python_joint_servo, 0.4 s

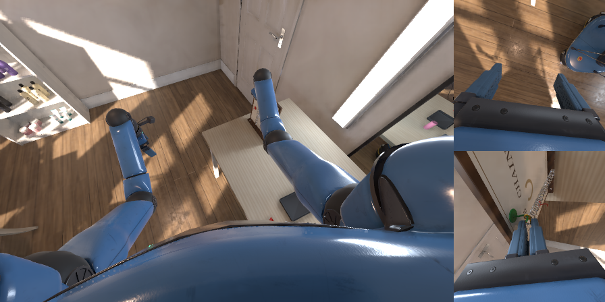R joints 7 45 57 -13 -76 -26, 766 -350 300, 41 -27 -87, -24 89 -39, 9. L joints 8 25 92 4 -112 105, 583 272 270, 9 -6 -99, -93 -37 -6, 94. Torso joints 830. Base. Camera 96 -14 940, 49 -10 -86, -20 -98 0
right.servo_j([0.124, 0.783, 1.002, -0.226, -1.328, -0.450])
right.gripper.move(0.009)
left.servo_j([0.144, 0.439, 1.601, 0.077, -1.958, 1.834])
left.gripper.move(0.094)
torso.move(0.830)
base.move(0.000, 0.000, 0.000)

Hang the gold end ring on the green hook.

right.servo_j([0.124, 0.778, 1.008, -0.227, -1.320, -0.448])
right.gripper.move(0.024)
